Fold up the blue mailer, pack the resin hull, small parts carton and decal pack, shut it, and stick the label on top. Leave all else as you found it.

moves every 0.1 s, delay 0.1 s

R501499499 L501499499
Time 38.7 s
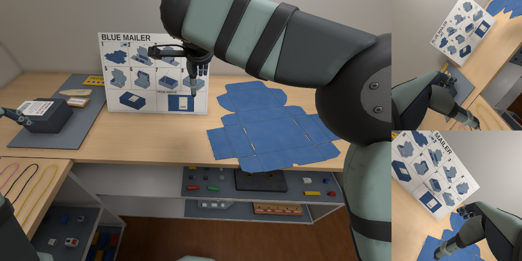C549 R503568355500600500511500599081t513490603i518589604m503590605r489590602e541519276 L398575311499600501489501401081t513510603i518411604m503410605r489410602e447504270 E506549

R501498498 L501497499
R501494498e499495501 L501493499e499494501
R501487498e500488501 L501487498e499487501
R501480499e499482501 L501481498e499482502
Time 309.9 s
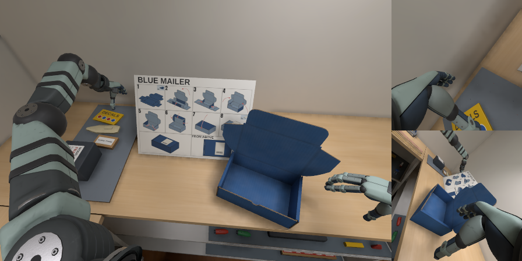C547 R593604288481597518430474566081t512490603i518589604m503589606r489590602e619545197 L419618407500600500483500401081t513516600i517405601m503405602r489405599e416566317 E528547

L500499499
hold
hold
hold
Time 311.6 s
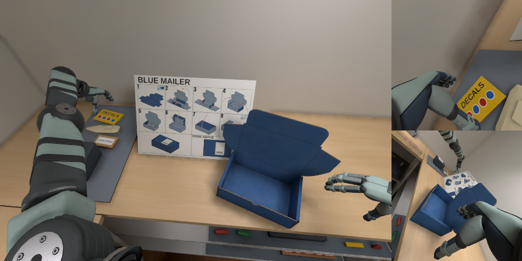C547 R593604288481597518430474566081t512490603i518589604m503589606r489590602e619545197 L400624405500600500466500406081t512513602i517408602m503408604r489407600e423571321 E528547

hold
L501499498
hold
hold
hold
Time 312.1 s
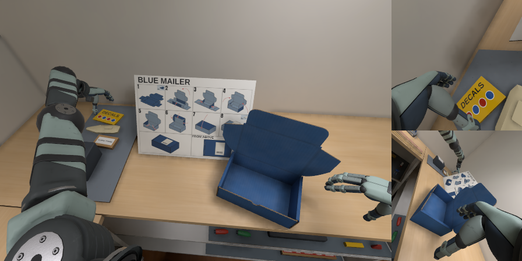C547 R593604288481597518430474566081t512490603i518589604m503589606r489590602e619545197 L400625405500600500466500406081t512513602i517408602m503408604r489407600e423571321 E528547

L501509498
L501520498e491506495
L501526498e492510495
L500524498
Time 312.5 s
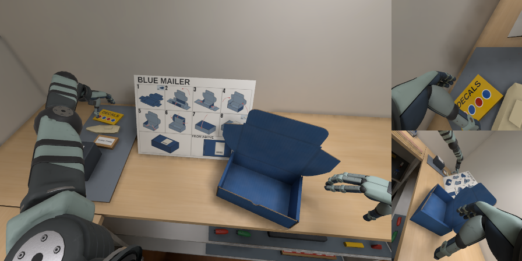C547 R593604288481597518430474566081t512490603i518589604m503589606r489590602e619545197 L401630405500600500466499406081t512513602i517408602m503408604r489407600e421572320 E528547

L500519499
L500514499
L501510499
L501508498
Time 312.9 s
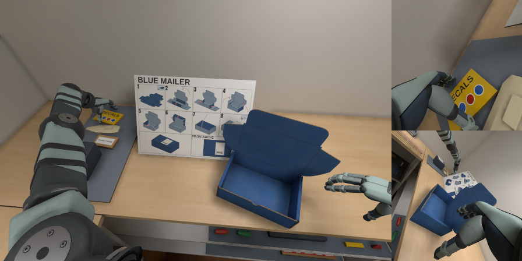C547 R593604288481597518430474566081t512490603i518589604m503589606r489590602e619545197 L401639405500600499466500406081t512513602i517408602m503408604r489407600e421577320 E528547

L501504498
hold
Lm500500501
hold
Lt500499501r500501501
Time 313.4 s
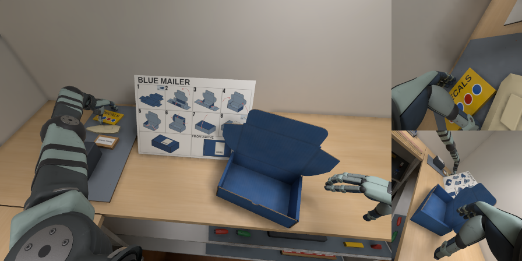C547 R593604288481597518430474566081t512490603i518589604m503589606r489590602e619545197 L401640405500600501466501406081t512513602i517408602m503408604r489407600e421579320 E528547

Lt500496502i500503502m500503502r500504502
L500501497t500495502m500504501r500505502
Lt500494502i500504502m500504501r500505501
L500500497i500505502m500505501r500505500
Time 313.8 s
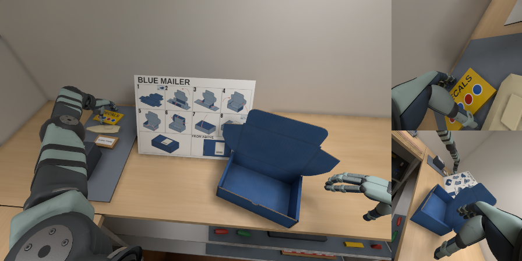C547 R593604288481597518430474566081t512490603i518589604m503589606r489590602e619545197 L401640405500600501466501406081t513510603i517410604m503409604r490411602e421578320 E528547

L500500496m500504501r500505500
Li500504501r500505500
L500500496t500495500i500504500r500505500
Lt500494500r500505500
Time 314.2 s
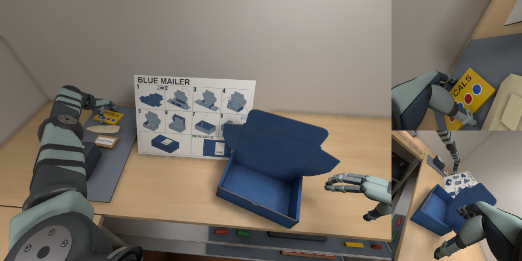C547 R593604288481597518430474566081t512490603i518589604m503589606r489590602e619545197 L401639405500600501466501406081t512507604i517415605m503409604r490417602e420578319 E528547

Li500504500r500505500
Lt500501500i501505500m500499500r500501500
Li501506500
Lr500499500
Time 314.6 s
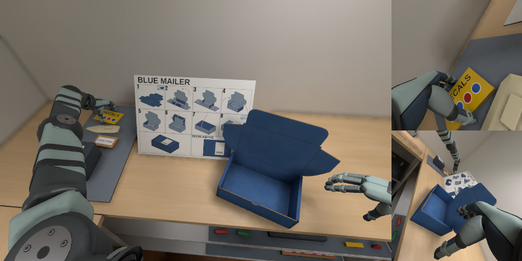C547 R593604288481597518430474566081t512490603i518589604m503589606r489590602e619545197 L401639405500600500466500406079t513505604i517419605m503409604r489420602e420577319 E528547

Li500507500
Lt500494501i500503501m500501500r500501500
Lt500488502i499506501m500503501
L500500497t501482502i499509501m500505501r500503500
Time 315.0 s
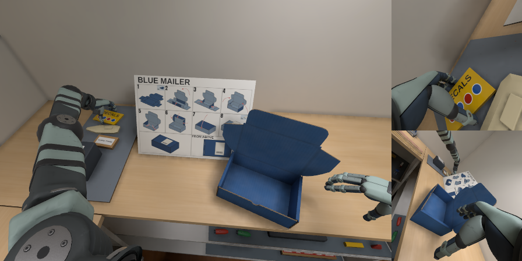C547 R593604288481597518430474566081t512490603i518589604m503589606r489590602e619545197 L401639405500600500466500406078t513505604i518420605m503409604r490420602e420577319 E528547

Li499510501
Li500511501r500503500
Lt500486501
hold
hold
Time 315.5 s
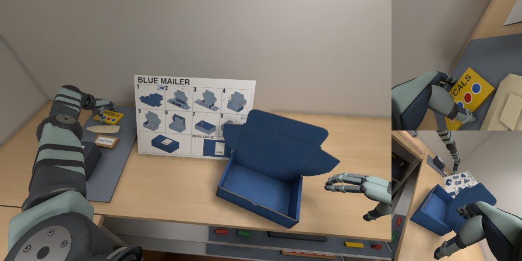C547 R593604288481597518430474566081t512490603i518589604m503589606r489590602e619545197 L401639405500600500466500406075t513503605i518420605m503410605r489420602e420577319 E528547

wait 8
L500497497
L500493497
L500485498
L501477498
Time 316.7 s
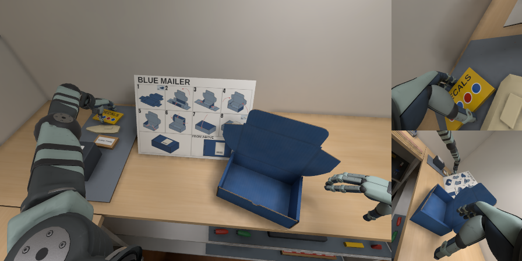C547 R593604288481597518430474566081t512490603i518589604m503589606r489590602e619545197 L401638404500600500466500406073t513502605i518420605m503413605r489420602e419576319 E528547

L502469496
L504465494e497478498
L505462491
L506460489
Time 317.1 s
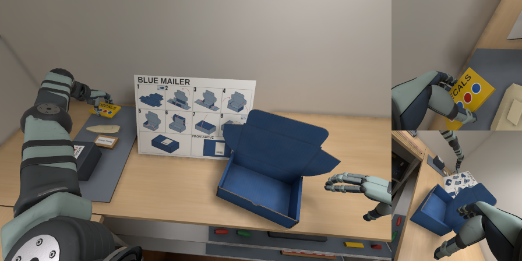C547 R593604288481597518430474566081t512490603i518589604m503589606r489590602e619545197 L401625403500600500466500406073t513502605i518420605m503413605r489420602e418568318 E528547

L506459488
L505462489
L504476492
hold
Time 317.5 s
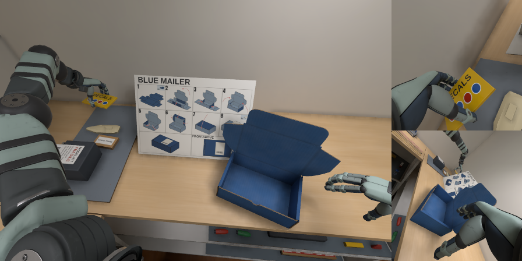C547 R593604288481597518430474566081t512490603i518589604m503589606r489590602e619545197 L403609399500600500466500406073t513502605i518420605m503413605r489420602e414558314 E528547

hold
L500499499
hold
hold
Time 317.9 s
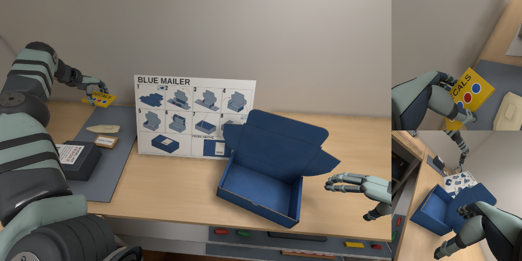C547 R593604288481597518430474566081t512490603i518589604m503589606r489590602e619545197 L403608399500600500466500406073t513502605i518420605m503413605r489420602e414557313 E528547

B499499500
B492495502
B479488505
B467481508
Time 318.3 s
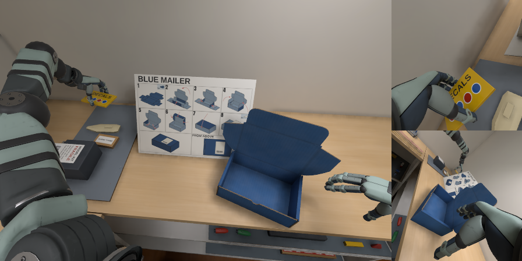C548 R593604288481597517430474566081t512490603i518589604m503589606r489590602e619544196 L403609398499600499466499406073t513502605i518420605m503413605r489420602e414557313 E528547

B463478509
B468481508
B480488505
hold
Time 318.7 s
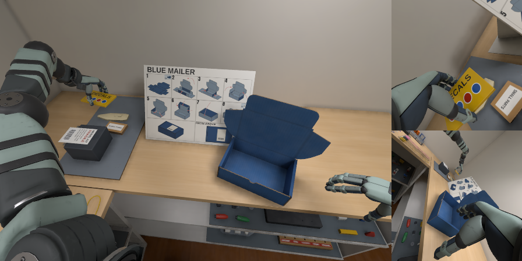C547 R593603289481596519430473566081t512490603i518589604m503589606r489590602e619545200 L403607400500600501466501406073t513502605i518420605m503413605r489420602e413557318 E528547

hold
hold
hold
hold
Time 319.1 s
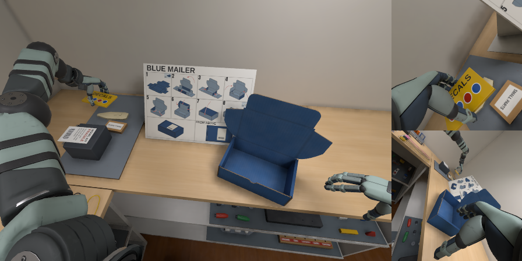C548 R593604288481597517430474566081t512490603i518589604m503589606r489590602e619544195 L403609399499600499466499406073t513502605i518420605m503413605r489420602e414557312 E528547

hold
hold
hold
hold
